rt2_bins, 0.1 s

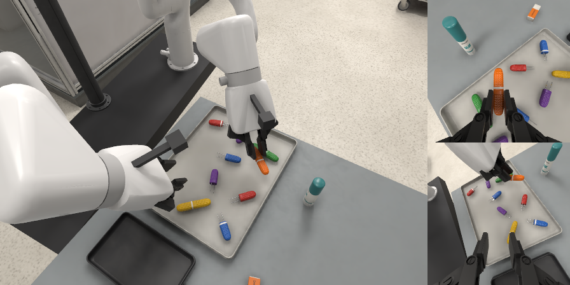R 409 -255 1007, 17 61 -77, 84 -50 -21, 34. L 518 -71 931, 42 -42 -81, -71 -70 -1, 17. Camera 613 -440 1465, -29 51 -81, 89 45 -3

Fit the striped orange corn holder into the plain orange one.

0 125 124 126 120 122 137 157 128 127 120 134 125 125 254
